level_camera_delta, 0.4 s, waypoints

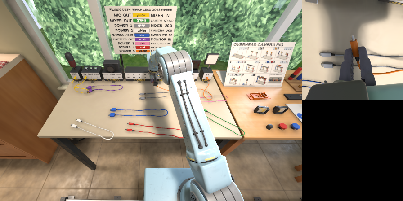R 9 591 696, -6 98 19, 94 -1 35, 10. Base. Head 0 49. Camera 1469, 0 75 66, 100 0 0

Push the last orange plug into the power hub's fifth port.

R482524538516541503490 E499500
